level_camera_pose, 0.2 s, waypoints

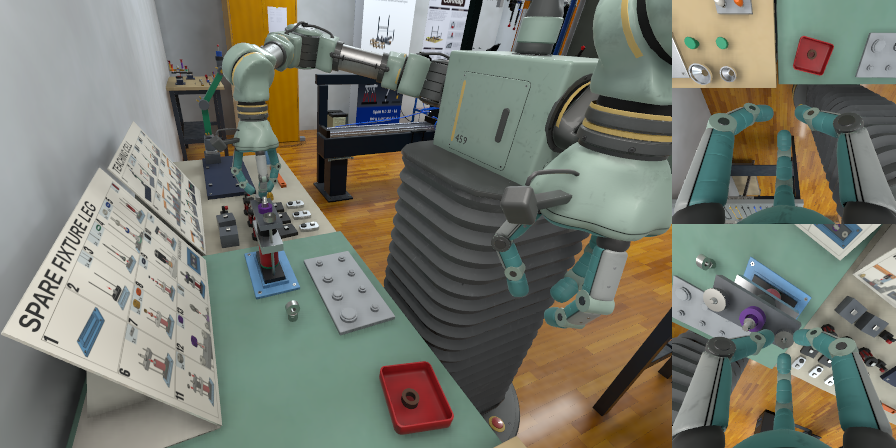R -157 305 654, 3 100 -7, -39 8 92, 27, tips 0 -22 146, 18 11 147, -19 11 147. L 217 214 236, 0 100 0, -79 0 61, 29, tips 0 23 146, 20 -11 146, -20 -11 146. Base. Camera 505, 2 51 86, 100 -4 0
R461576414503600493461508592027t500500500i500500500m500500500 L554554309500600500421500561029t500500500i500500500m500500500 B500500500

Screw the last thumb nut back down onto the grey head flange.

R461576413503600493416506554026t500501500m499499500 L554554309500600500422500562029t500499500m501501500
